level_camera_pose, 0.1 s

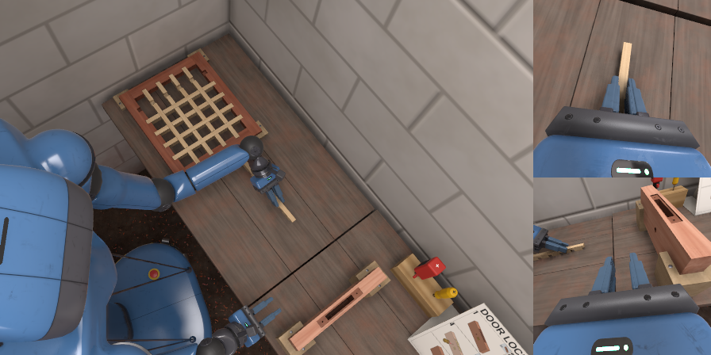R 131 1336 92, 75 37 55, 59 0 -81, 28. L 163 1453 448, 44 71 -55, -78 0 -63, 15. Base. Camera 1482, 8 94 34, 100 -9 0
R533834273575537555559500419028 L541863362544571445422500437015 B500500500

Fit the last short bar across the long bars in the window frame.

L541858362544571445422500437000
